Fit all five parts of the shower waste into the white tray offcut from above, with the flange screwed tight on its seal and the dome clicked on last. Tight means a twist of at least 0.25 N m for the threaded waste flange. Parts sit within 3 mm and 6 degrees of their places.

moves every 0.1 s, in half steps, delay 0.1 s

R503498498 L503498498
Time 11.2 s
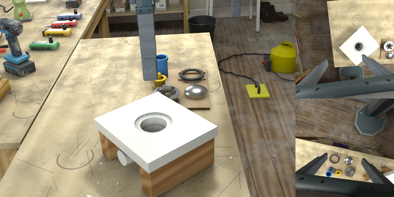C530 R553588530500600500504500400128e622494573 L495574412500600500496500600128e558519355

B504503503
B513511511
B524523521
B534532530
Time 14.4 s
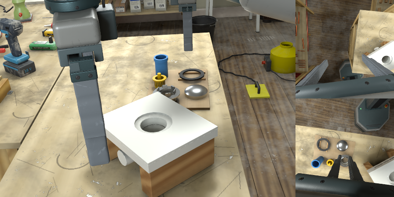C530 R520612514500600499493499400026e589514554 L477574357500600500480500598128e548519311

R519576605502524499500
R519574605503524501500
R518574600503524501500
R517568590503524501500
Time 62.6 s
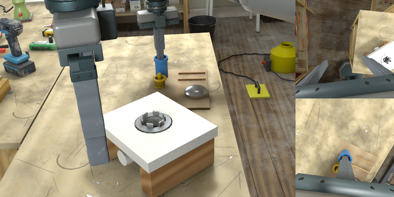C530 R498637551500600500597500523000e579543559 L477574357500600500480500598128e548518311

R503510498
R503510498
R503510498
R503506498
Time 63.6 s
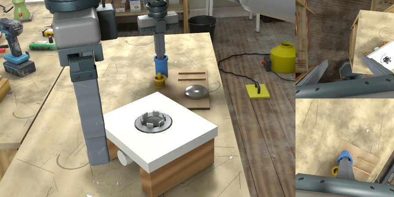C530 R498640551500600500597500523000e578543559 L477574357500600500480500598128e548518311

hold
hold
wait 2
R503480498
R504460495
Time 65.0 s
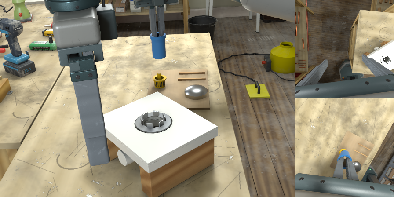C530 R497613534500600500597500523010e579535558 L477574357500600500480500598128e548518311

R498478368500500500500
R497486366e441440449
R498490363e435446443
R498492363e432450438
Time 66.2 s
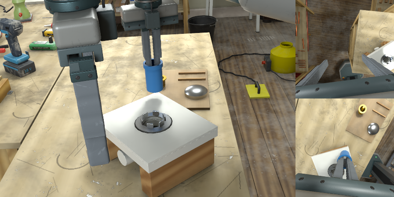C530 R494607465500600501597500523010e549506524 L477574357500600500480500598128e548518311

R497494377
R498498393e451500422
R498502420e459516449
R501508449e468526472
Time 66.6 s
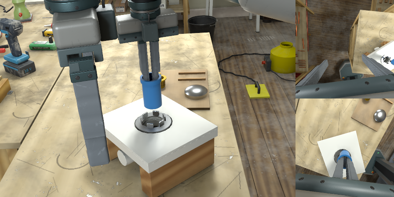C530 R493607444500600501597500523010e540502508 L477574357500600500480500598128e548518311

R501506474e480522489
Re487514494
hold
hold
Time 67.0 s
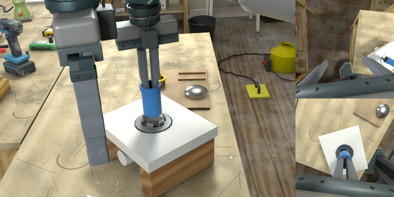C530 R493608440500600501597500523010e536505505 L477574357500600500480500598128e548518311

hold
R501506497500500500506
R501514497498500501500
R501522497
R502524499
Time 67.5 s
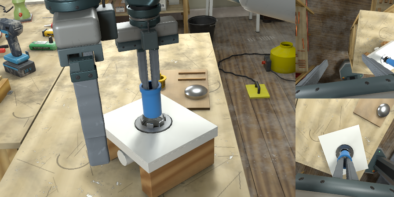C530 R493609440500600500597500523010e535506504 L477574357500600500480500598128e548518311

R503524501
R502524499
R503526498
R503530498
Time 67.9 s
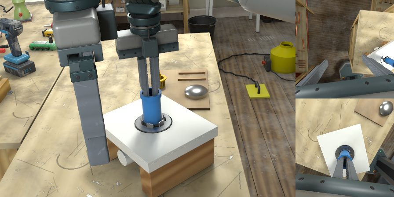C530 R493613440500600500597500523010e534507504 L477574357500600500480500598128e548518311

R503536498
R502542499
R503546501e481532490
R502552499e479536491
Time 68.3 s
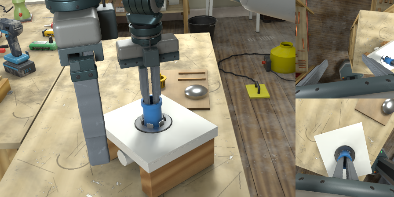C530 R493620440499600500597501523010e532510503 L477574357500600500480500598128e548518311

R502556499
R502554499
R502550499
R502542499
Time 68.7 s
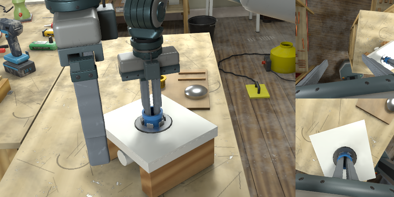C530 R493627440500600500597500523010e530514502 L477574357500600500480500598128e548518311

R502530499
hold
hold
hold
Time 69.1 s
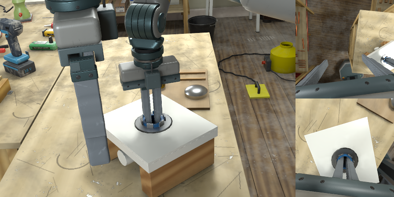C530 R493632440500600500597500523010e528516501 L477574357500600500480500598128e548518311

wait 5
R502508499
R502512499
R502516499
R502518499
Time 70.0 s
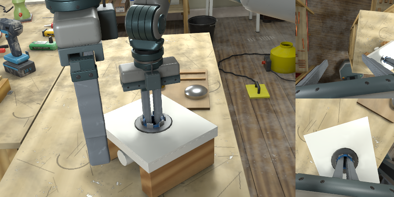C530 R493633440500600499597500523010e528517501 L477574357500600500480500598128e548518311

R502520499
R502524499
R502528499
R502500499
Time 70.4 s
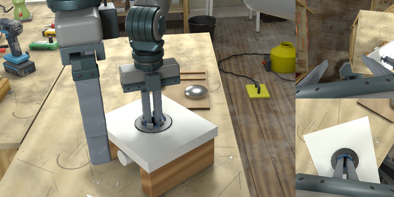C530 R493633440500600500597500523010e528517500 L478574357500600500480500598128e548518311

hold
hold
hold
hold
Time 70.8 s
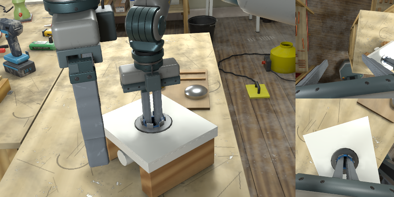C530 R493633440500600500597500523010e528516500 L477574357500600500480500598128e548518311

hold
hold
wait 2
R502500499500500500495
R502500499500500500495
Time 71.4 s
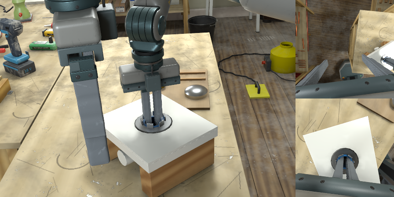C530 R493633440500600500597500523009e528516500 L477574357500600500480500598128e548518311

hold
hold
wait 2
R502480499
R502460499
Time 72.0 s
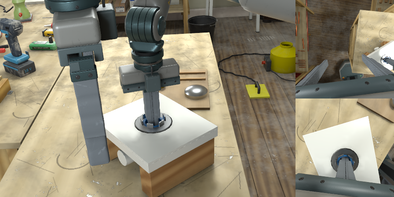C530 R493633440500600500597500523000e528516500 L477574357500600500480500598128e548518311

R502430499
R505412504e523466517
R505412525e531472533
R507430552
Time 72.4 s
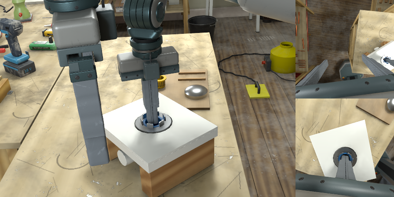C530 R493622440499600500597501523000e533510504 L477574357500600500480500598128e548518311

R507464584
R507492609
R507512625e546532591
R507522629e548538592
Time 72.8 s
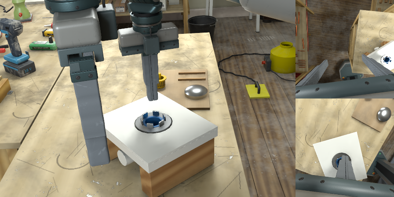C530 R493616455500600499597501523000e541510518 L477574357500600500480500598128e548518311

R508526631e549546589
R509524628e551544581
R508524627e554544578
R509524628e555544572
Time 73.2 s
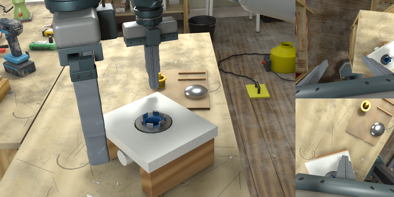C530 R494620474500600499597501523000e549516530 L477574357500600500480500598128e548518311

R507524629e555548568
R507526629e555550563
R507526629e553552557
R507524629e552550551
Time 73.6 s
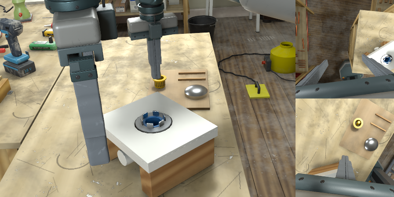C530 R495624497500600499597500523000e559524544 L477574357500600500480500598128e548518311

R509524628e552550546
R509524624e545548539
R507528613e536544530
R506530595e523536519
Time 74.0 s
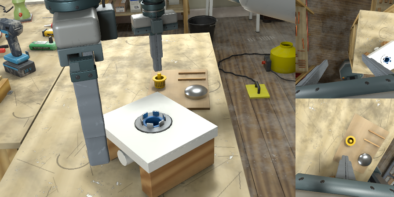C530 R496630522500600499597501523000e572536555 L477574357500600500480500598128e548518311

R506532566e510524510
R504528539e499516503
R503516517
hold
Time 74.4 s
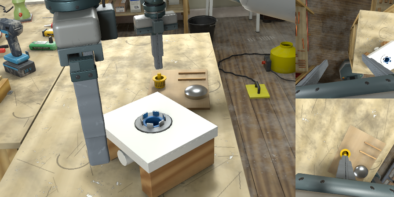C530 R496635533500600499597500523000e574540556 L477574357500600500480500598128e548518311

hold
R503498498
hold
hold
R503500498502500499526
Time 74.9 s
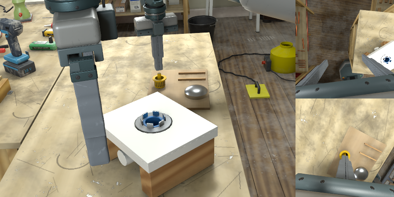C530 R496636533500600500597500523000e574540556 L477574357500600500480500598128e548518311

R503504498
R503508498
R502510499
R502510499
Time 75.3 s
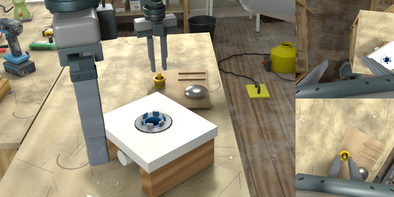C530 R496637533500600500597500523026e573540556 L477574357500600500480500598128e548518311

R502510499
R503510498
R503510498
R503512498
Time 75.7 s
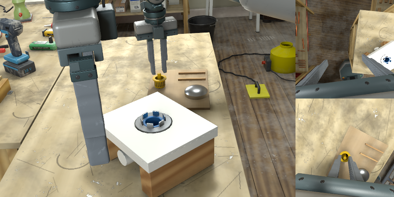C530 R496640533500600500597500523026e572540556 L477574357500600500480500598128e548518311

R502512499
R502512499
R503510498
R503508498
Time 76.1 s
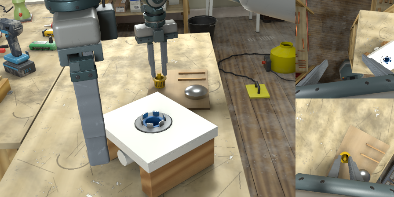C530 R496642533500600500597500523026e571540555 L477574357500600500480500598128e548518311

R503504498
hold
hold
hold
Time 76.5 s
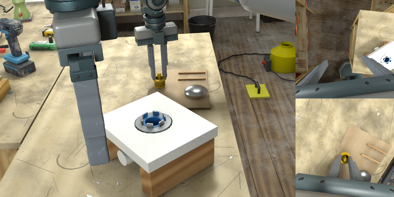C530 R496643533500600500597500523026e571540555 L477574357500600500480500598128e548518311

R503496498500500500482
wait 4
R502496499500500500497
hold
hold
